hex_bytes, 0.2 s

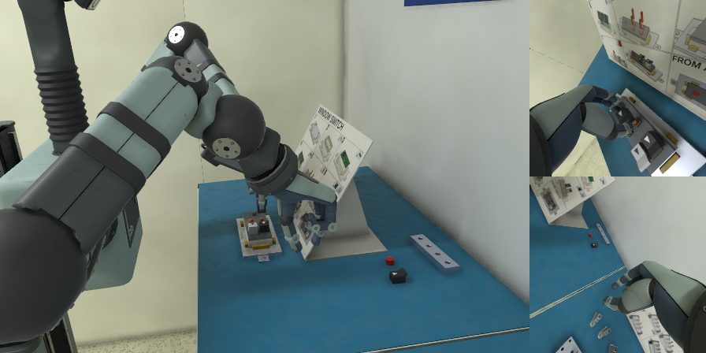R 40 285 512, 1 100 1, 88 -1 48, 8, tips 12 25 105, 13 54 105, 5 36 62, -8 34 55. L -32 430 967, 0 99 -12, 5 -12 -99, 25, tips 12 -20 104, 20 -57 105, 5 -58 105, -9 -36 47. Base. Camera 517, -2 35 94, 100 6 0

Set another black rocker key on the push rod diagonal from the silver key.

800800800800800800E728008008008008008008008008008008008007FF869807807818738E12800800800800800800800800800800800800800800800
